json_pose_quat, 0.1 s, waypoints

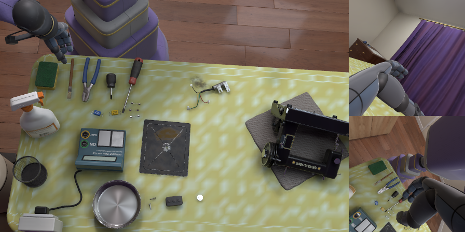R 336 -395 314, 54 -4 -84, -65 61 -45, 33, tips 17 16 105, 26 65 106, 7 65 106. L 439 206 327, 26 -96 -4, -94 -24 -23, 83, tips 17 11 104, 26 -92 107, 7 -92 107. Camera 884 -592 1302, -20 28 -94, 68 73 7
{"right": {"position": [0.336, -0.395, 0.314], "rotation": [0.242, -0.416, 0.865, -0.141], "gripper": 0.033, "thumb": [0.017, 0.016, 0.105], "index": [0.026, 0.065, 0.106], "middle": [0.007, 0.065, 0.106]}, "left": {"position": [0.439, 0.206, 0.327], "rotation": [0.355, 0.520, -0.502, 0.593], "gripper": 0.083, "thumb": [0.017, 0.011, 0.104], "index": [0.026, -0.092, 0.107], "middle": [0.007, -0.092, 0.107]}}

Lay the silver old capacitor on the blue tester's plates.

{"right": {"position": [0.339, -0.387, 0.299], "rotation": [0.272, -0.322, 0.901, -0.099]}, "left": {"position": [0.440, 0.206, 0.326]}}
